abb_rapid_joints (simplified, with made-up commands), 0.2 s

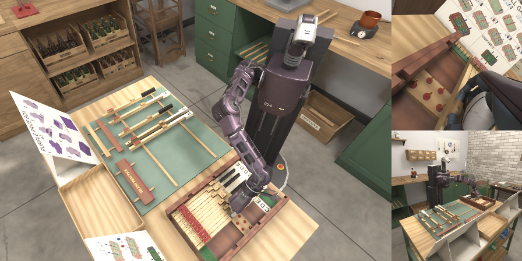R joints 101 3 -123 74 71 -69 104, 601 14 49, -1 -3 -100, 92 -40 1, 11, tips 14 22 91, 15 54 92, 6 37 54, -8 35 49, -18 35 44. Torso joints 561. Base. Camera 967 8 967, -56 -27 -78, -44 90 0
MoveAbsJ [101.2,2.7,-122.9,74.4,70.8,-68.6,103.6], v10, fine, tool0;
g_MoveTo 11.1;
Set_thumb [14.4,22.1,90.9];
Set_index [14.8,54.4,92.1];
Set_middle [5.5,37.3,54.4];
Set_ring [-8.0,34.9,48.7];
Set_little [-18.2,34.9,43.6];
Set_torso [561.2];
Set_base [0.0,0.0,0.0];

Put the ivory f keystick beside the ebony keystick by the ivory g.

MoveAbsJ [101.1,2.7,-122.9,74.4,70.7,-68.5,103.6], v10, fine, tool0;
g_MoveTo 0.0;
Set_thumb [14.3,25.9,89.0];
Set_index [15.6,49.1,89.8];
Set_middle [5.5,37.3,54.3];
Set_ring [-8.1,34.3,49.3];
Set_little [-17.9,34.5,43.8];
